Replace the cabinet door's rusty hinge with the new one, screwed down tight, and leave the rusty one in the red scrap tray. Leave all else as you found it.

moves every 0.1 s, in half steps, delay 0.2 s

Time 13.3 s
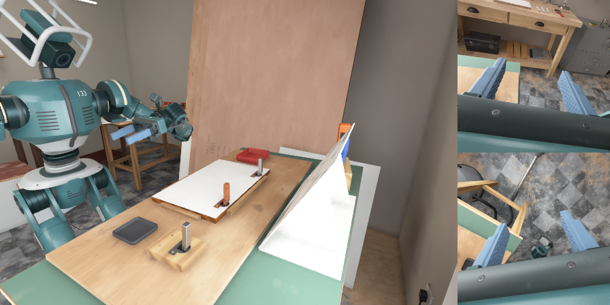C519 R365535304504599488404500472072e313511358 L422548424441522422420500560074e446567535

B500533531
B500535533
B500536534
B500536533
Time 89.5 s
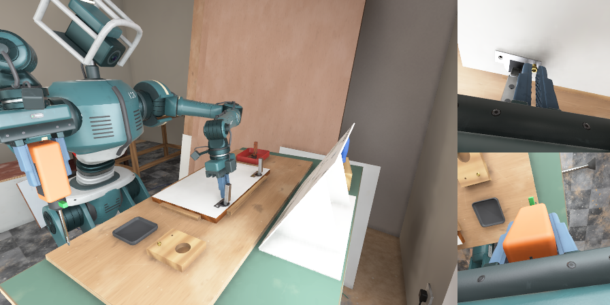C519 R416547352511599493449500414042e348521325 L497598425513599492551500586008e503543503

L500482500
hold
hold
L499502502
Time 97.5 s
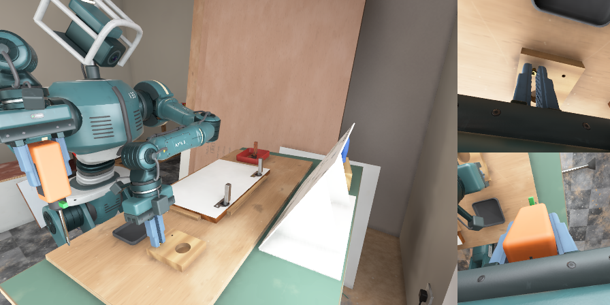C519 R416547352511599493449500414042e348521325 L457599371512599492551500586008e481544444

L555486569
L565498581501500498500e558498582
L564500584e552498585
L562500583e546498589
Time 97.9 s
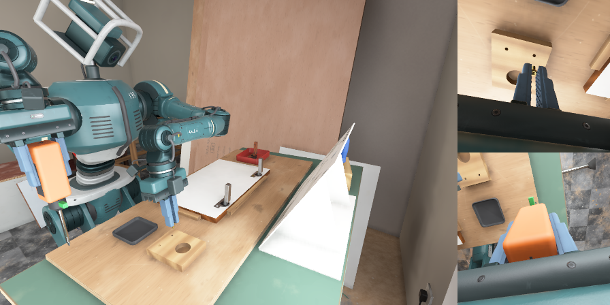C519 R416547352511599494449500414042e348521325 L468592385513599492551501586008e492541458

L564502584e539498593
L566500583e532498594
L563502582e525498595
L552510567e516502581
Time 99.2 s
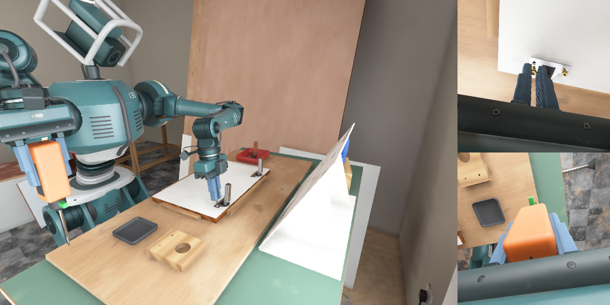C519 R416547352511599493449500414042e348521325 L490595416512599493551500586008e503541492

L500510500
L500506500
L500504500
L500502500
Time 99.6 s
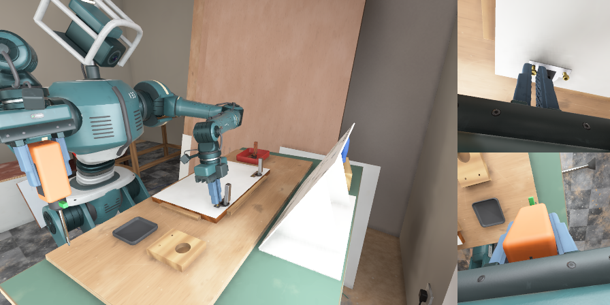C519 R416547352511599493449500414042e348521325 L490598416512599493551500586008e503543492

hold
hold
L500500500498500499514
hold
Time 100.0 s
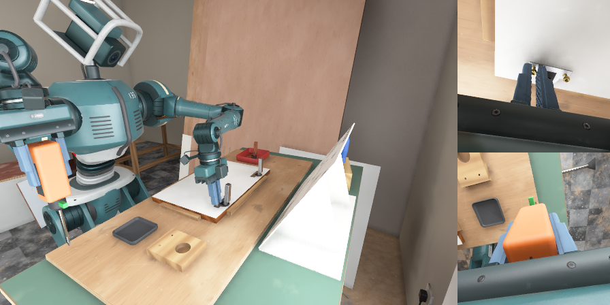C519 R416547352511599493449500414042e348521325 L490598416512599493552500586008e503543492

L499500502500500500500
hold
R516496517 L496478507500496504540
R550490544e571468490 L491438518497492510540
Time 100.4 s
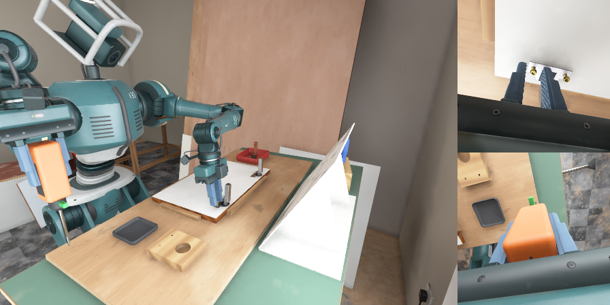C519 R416547352511599493449500414042e348521325 L490598416513599492552500586022e503543492

R573486565e605458491 L493422532494482522540
R577486571e614458500 L503436544491472538535
R577486571e611460510 L509452549490464548500
R577484571e608460519 L511456550488462552500
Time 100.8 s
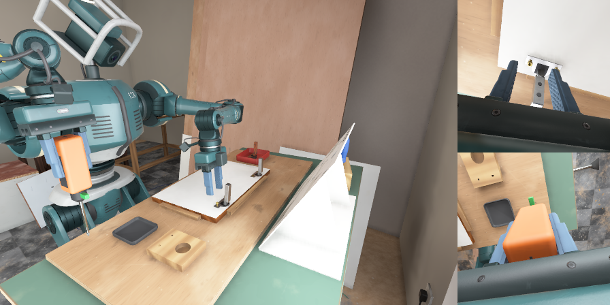C519 R427546362511599493449500414042e368514323 L489586421502599489542509590053e503539501

R575486570e604464528 L513458546488462552500
R575486570e601468536 L514458540489462550500
R576486568e597472543 L511456532489462550500
R576486568e590474548 L510456525489462550500
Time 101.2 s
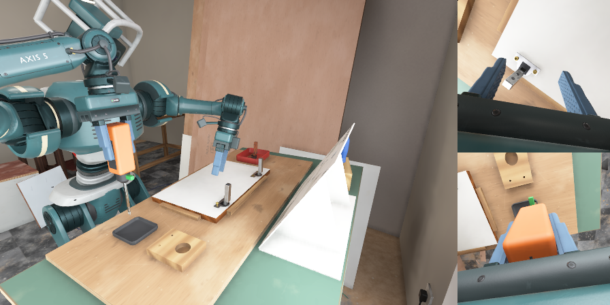C519 R441543376511599493449500414042e386508327 L491578430473594478512526596074e501540515

R575486570e586476555 L513458515489462550500
R575486570e581478562 L513456506488462552500
R578486569e575482565 L512456499488462552500
R579486567e571486570 L512456490489460550500
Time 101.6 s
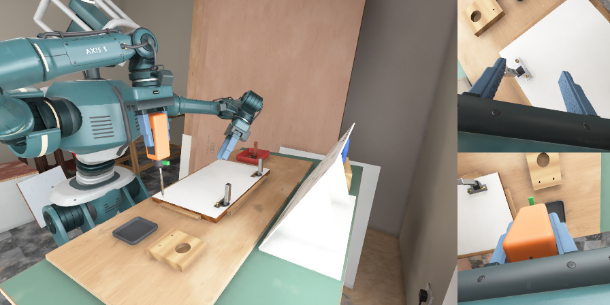C519 R460540393510599493449499414042e410501342 L493567435448573455468532589074e496542529

R578488564e566488574 L512458484489462550500
R581492562e560492578 L511456481487462549500
R585494559e557498583 L514456480487462549500
R586496555e554504586 L517456479486462551500
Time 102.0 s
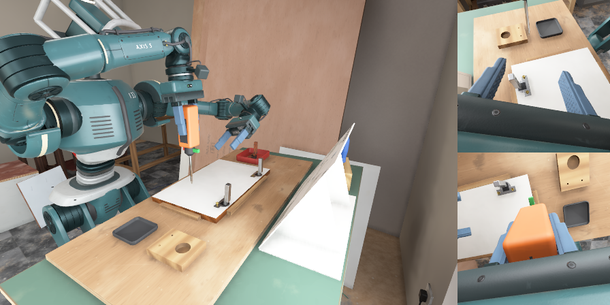C519 R477538408510599493449499414042e425498358 L496557433442546433433520572074e493544535

R567498541e536504567 L514468485490470539500
R531500518e516500532 L505486494496486518500
R507498499 L499496497
L499498497500500500500
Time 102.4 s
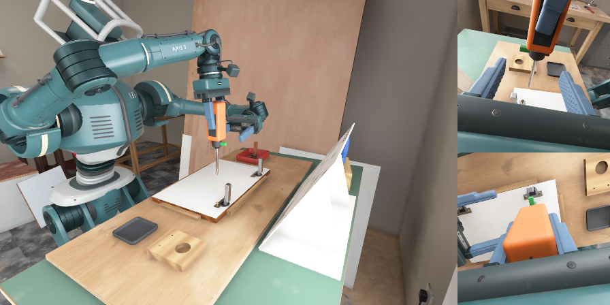C519 R493538419511599493449500414042e433499372 L499550429450522416414501551074e490546540

L500500500
hold
hold
L497500501
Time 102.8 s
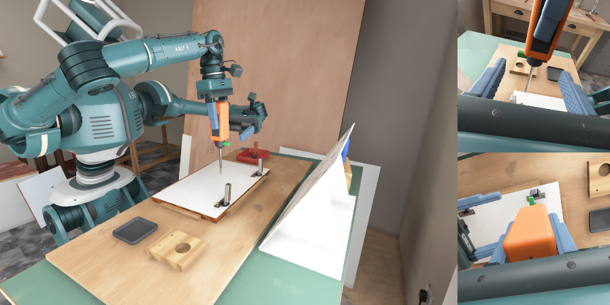C519 R493538418511599493449500414042e433499372 L499549429450522416414500551074e490546539

hold
L497500501
hold
hold
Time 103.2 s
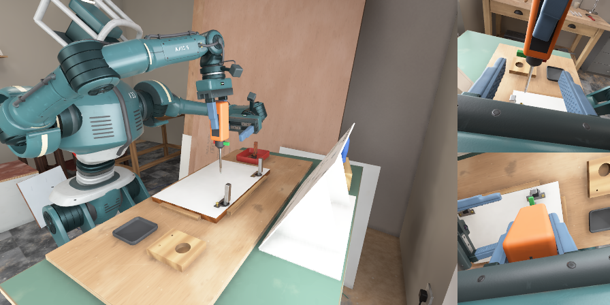C519 R493538418511599493449500414042e433499372 L499549429450522416414500551074e490546540

L484512468
L469522440
R500498500 L461518443
L462512464
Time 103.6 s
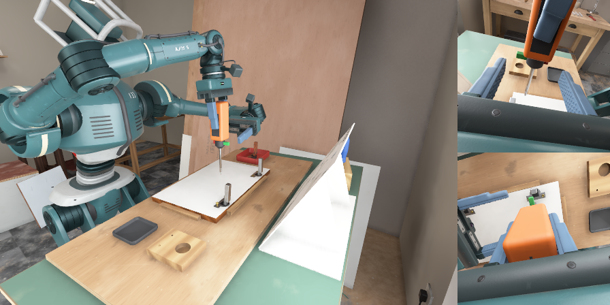C519 R493537418511599493449500414042e433499372 L496551424450522416414500551074e490546538

L467506491500500500500
L474502507e495490515
L484500510
R501498498498502499500 L496498509
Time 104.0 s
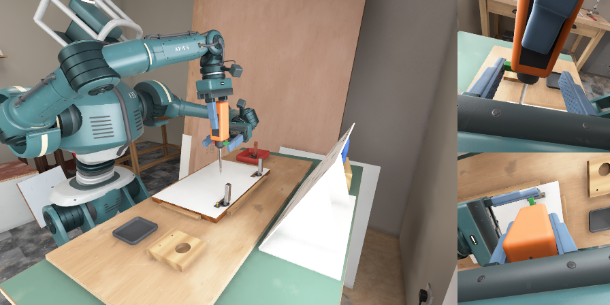C519 R492537419511599494449500414042e433499372 L489554419450522416414500551075e492548535

L528492525
R502502501 L553492546
R505526512 L551524556509500495500
R508554520 L536564553516500490500
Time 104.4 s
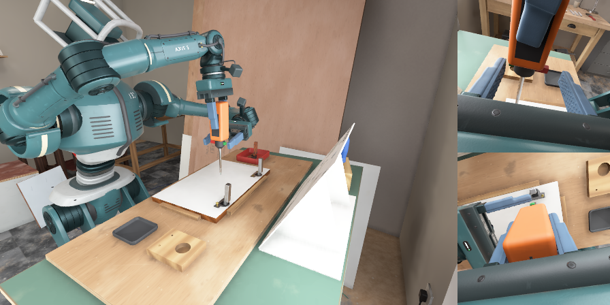C519 R493538418511599493448500414042e433499372 L492553423450522416414500551074e491547537

R511566523 L520594541521500488500
R511564523 L508610529522500486500
R506552516 L504616524523498485500
R502538505 L504608524523498485500
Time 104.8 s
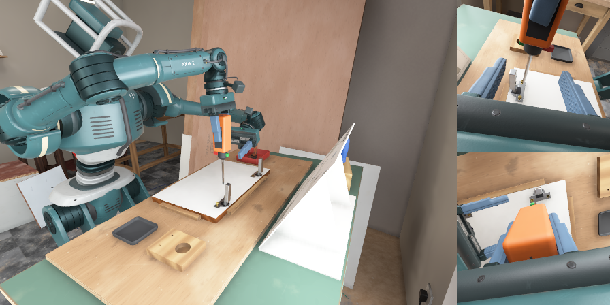C519 R495551423511599493448499414042e437506374 L498571434452538421414500552074e488547542

R499518502 L502566514516500490500
L500522504
R500498500
hold
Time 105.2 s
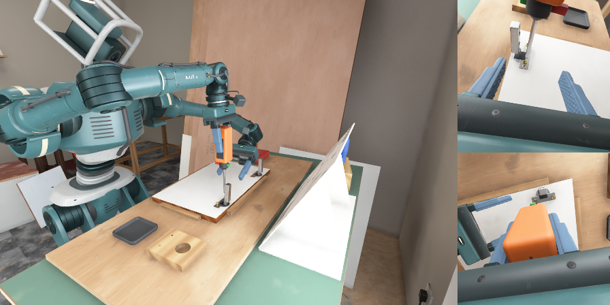C519 R495556424511599493448499414042e438508374 L499586437456550425414500551074e487549543

R500498500
hold
L501498498
hold
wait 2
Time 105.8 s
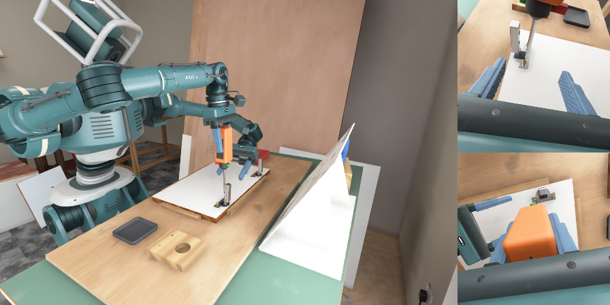C519 R495556424511599493448499414042e438508374 L499586437456550425414500551074e487549543

R502506501e498498499
R502516501e500500500
R502516501
R500514500
